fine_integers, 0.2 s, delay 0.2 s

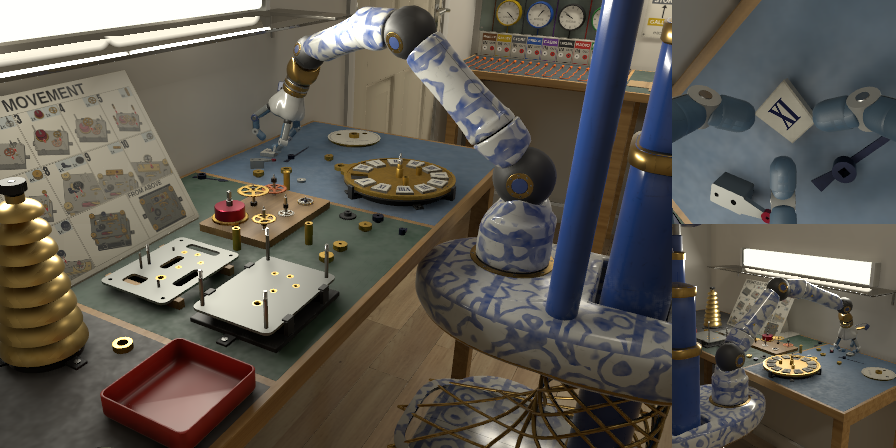R 692 -115 808, 40 5 -91, -88 -26 -40, 40, tips 0 -28 133, 24 14 133, -24 13 132. Base. Camera -137 1118 1269, 42 -81 -41, -88 -47 2
69232,-11497,80828,-22427,17063,-4278,3966,0,-2780,13293,2421,1362,13259,-2447,1343,13223,0,0,0

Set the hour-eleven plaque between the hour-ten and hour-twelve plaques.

69833,-11209,80585,-20984,18649,-3911,4001,0,-2774,13293,2457,1329,13245,-2452,1353,13216,-5,-8,0
